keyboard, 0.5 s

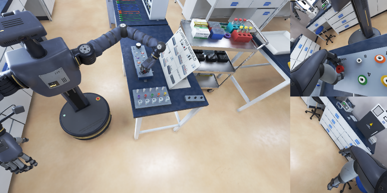R -426 628 74, 0 100 0, 58 0 -81, 96, tips 15 -12 123, 21 106 124, 4 106 125, -13 107 122, -28 104 102. L 75 790 701, 0 100 -1, 79 0 62, 20, tips 16 -28 124, 24 -62 125, 6 -64 126, -10 -43 56, -22 -41 51. Base. Camera 1663, 8 86 51, 100 -9 0

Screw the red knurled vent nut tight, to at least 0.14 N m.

L> q37 z14 thumb -1 6 0 index 0 -9 0 middle 0 -8 0 ring 0 1 4 little 0 1 5
